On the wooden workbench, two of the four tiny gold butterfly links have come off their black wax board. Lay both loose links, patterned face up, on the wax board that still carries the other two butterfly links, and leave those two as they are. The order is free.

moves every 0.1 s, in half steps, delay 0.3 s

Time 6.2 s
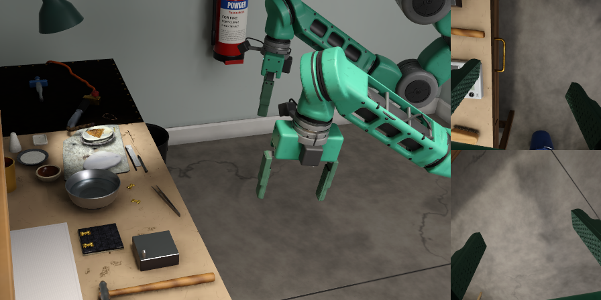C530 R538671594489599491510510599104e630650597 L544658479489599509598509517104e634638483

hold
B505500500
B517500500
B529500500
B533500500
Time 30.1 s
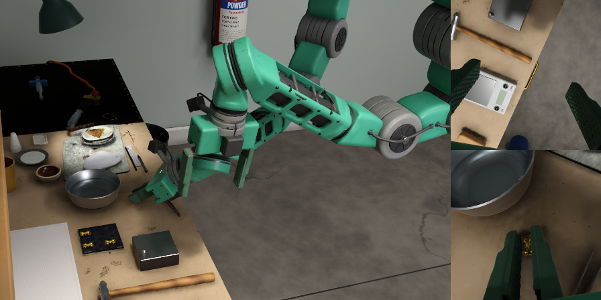C530 R460708540425563520525500597012e559663607 L508658481487599505588509547104e592637513

R474474416499470502500
R473490413499468502500
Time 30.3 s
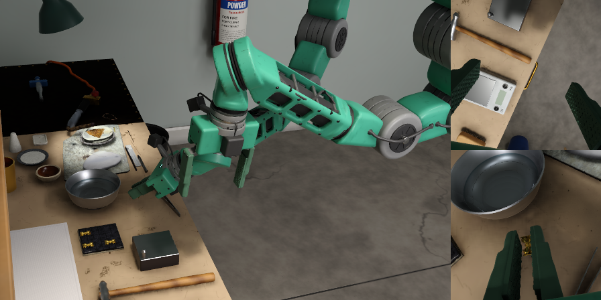C530 R460705539425563518523500597012e559663607 L508658481487599505588509547104e592637513

R477502419499470502500
R481512435499476502500
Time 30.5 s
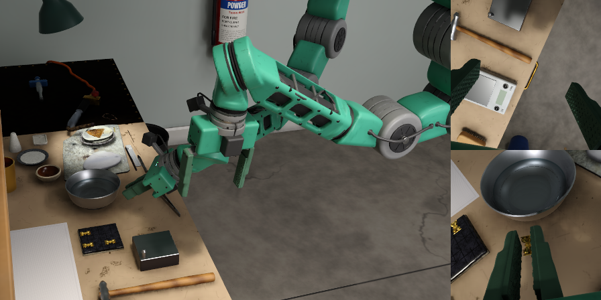C530 R457700529423563510512500599012e558661604 L508658481487599505588509547104e592637513

R486514448499480502500
R489514460500484500500
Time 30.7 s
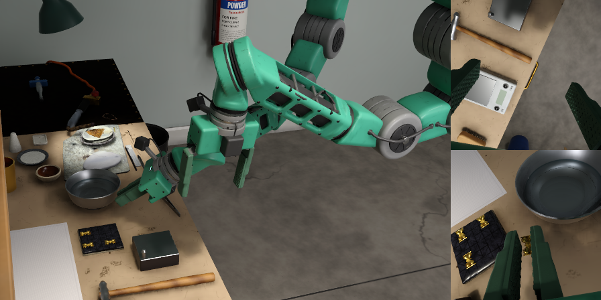C530 R454699520422562501501500600012e555659600 L508658481487599505588509547104e592637513

R493512473500488500500
R496506485
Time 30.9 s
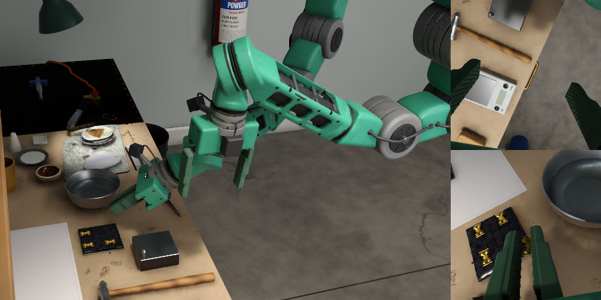C530 R452700514422562495493500600012e553657597 L508658481487599505588509547104e592637513

hold
hold
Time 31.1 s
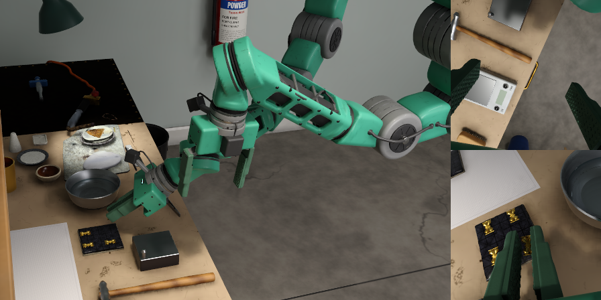C530 R451701510422562491488500599012e552656595 L508658481487599505588509547104e592637513

hold
R494512499
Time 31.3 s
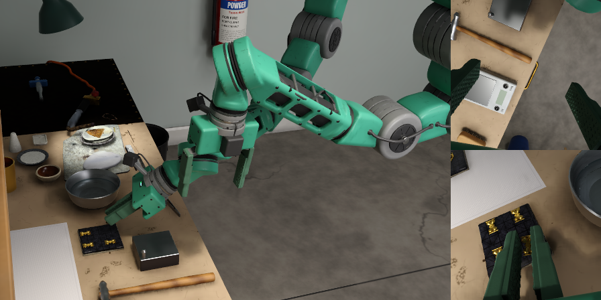C530 R451702509422562489486500599012e551655595 L508658481487599505588509547104e592637513

R487522499
R485524500
R489514500
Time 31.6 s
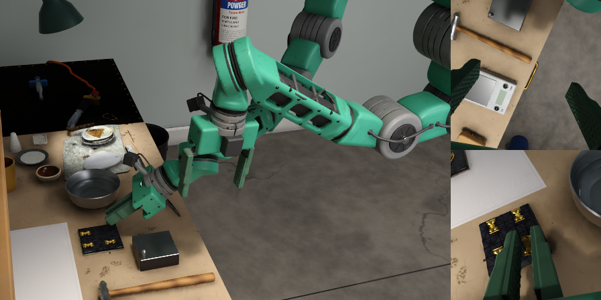C530 R451702509422562489486500599012e551655595 L508658481487599505588509547104e592637513

R493514501
R496510500
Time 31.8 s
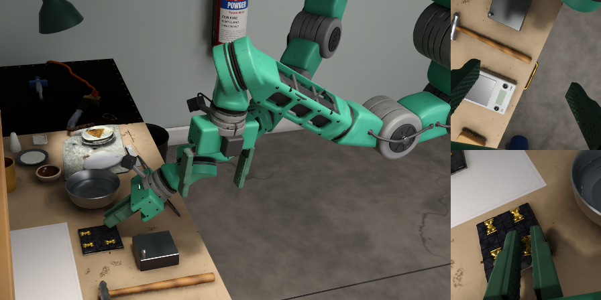C530 R450705509422562490487500599012e551655594 L508658481487599505588509547104e592637513

hold
hold
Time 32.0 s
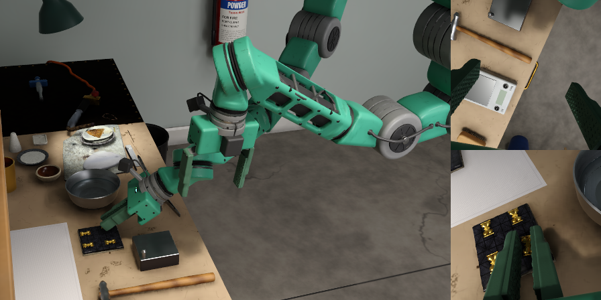C530 R448706509422562490487500599012e550654593 L507658481487599505588509547104e592637513

hold
R500502500500500500510
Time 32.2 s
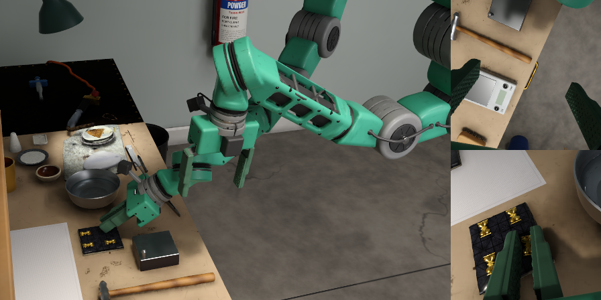C530 R448707509422562490486500599012e549654593 L508658481487599505588509547104e592637513

R500500500500500500507
hold
hold
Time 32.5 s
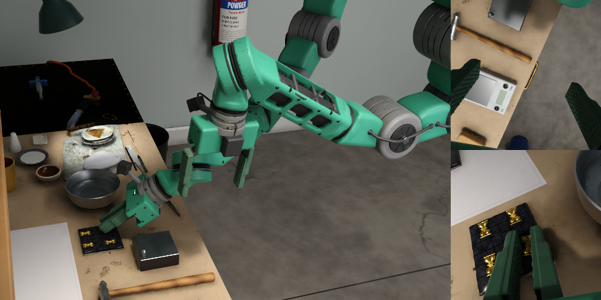C530 R447707509422562489486500599012e549654593 L508658481487599505588509547104e592637513

hold
hold
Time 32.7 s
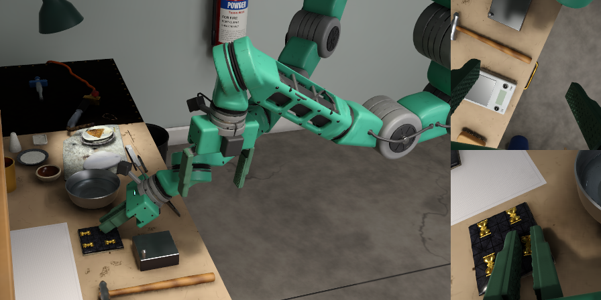C530 R447708509422562489486500599013e549654593 L508658481487599505588509547104e592637513

hold
hold
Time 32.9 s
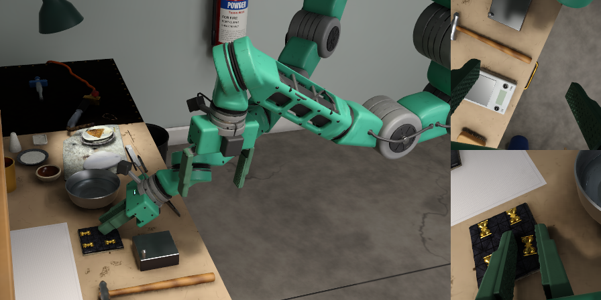C530 R447707509422562489486500599022e549654593 L508658481487599505588509547104e592637513

R500498500
hold
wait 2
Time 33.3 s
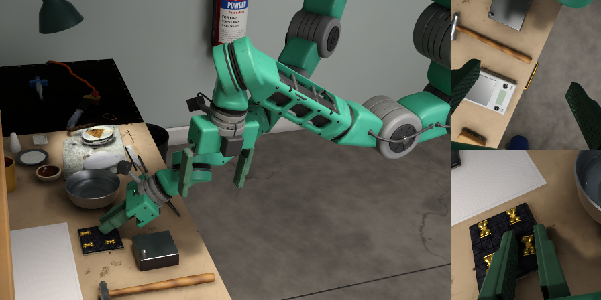C530 R447707509422562489486500599020e549654593 L508658481487599505588509547104e592637513

R504480500500500500540
R511460500500500500540
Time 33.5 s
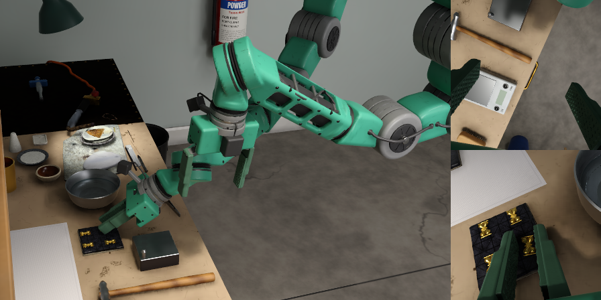C530 R447707509422562489486500599020e549654593 L508658481487599505588509547104e592637513

R530448502500500500540
R549452509500500500540
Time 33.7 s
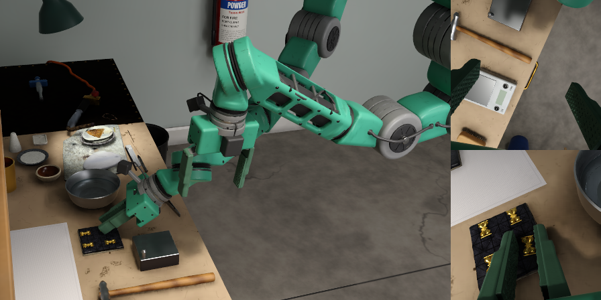C530 R448707509422562490486500599020e549654593 L508658481487599505588509547104e592637513

R559452509500500500540
R559454509500500500540
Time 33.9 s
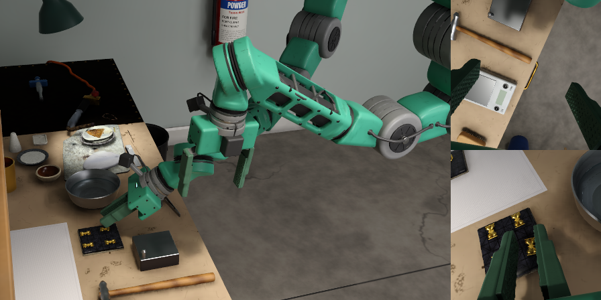C530 R448703509422561489486500599020e550654594 L508658481487599505588509547104e592637513

R547458508500500500540
R535470505500500500534
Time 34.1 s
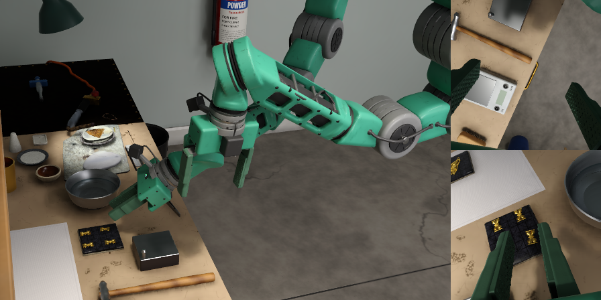C530 R455696510422561489486500599032e553656596 L508658481487599505588509547104e592637513

R518484504
R506494501
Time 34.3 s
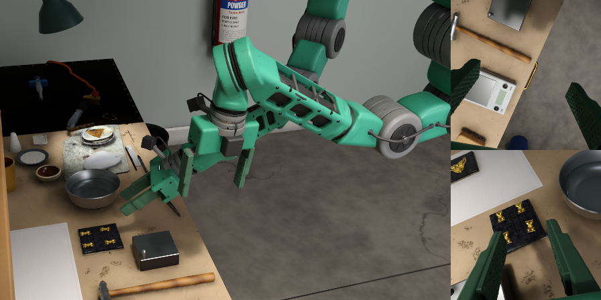C530 R461691510422561488486500599050e557658599 L508658481488599505588509547104e592637513

hold
hold
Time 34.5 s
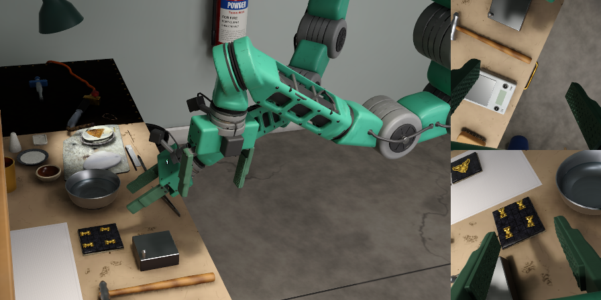C530 R465689511422561488485500599068e559659601 L508658481487599505588509547104e592637513

hold
hold
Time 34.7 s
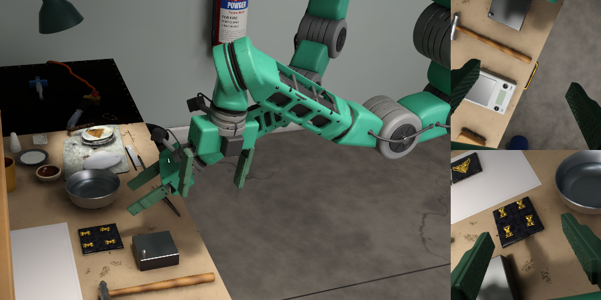C530 R465688511422562489486500599079e559659601 L508658481487599505588509547104e592637513

hold
hold
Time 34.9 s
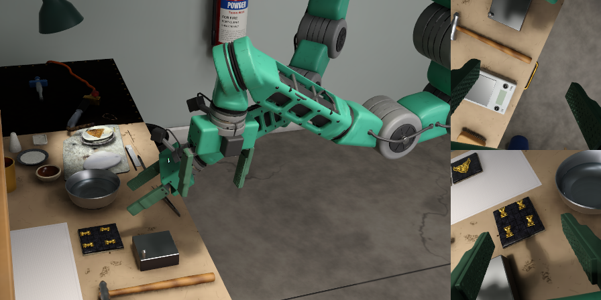C530 R465688511422561489486500599079e559659601 L508658481487599505588509547104e592637513

hold
hold
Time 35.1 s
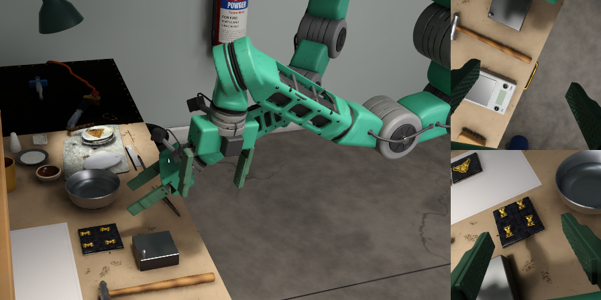C530 R465688511422561489486500599079e559659601 L508658481487599505588509547104e592637513

hold
hold
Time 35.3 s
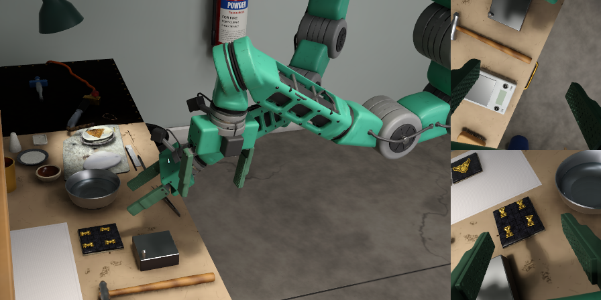C530 R465688511422561489486500599079e559659601 L508658481487599505588509547104e592637513

hold
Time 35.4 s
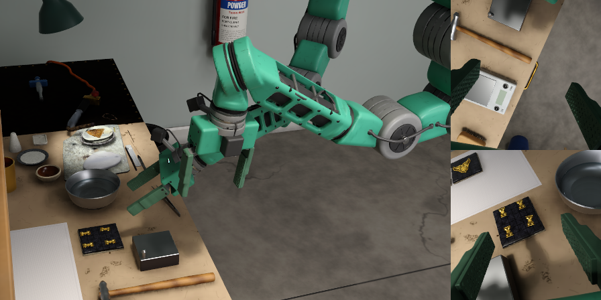C530 R465688511422561489486500599079e559659601 L508658481487599505588509547104e592637513

hold
hold
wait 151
done
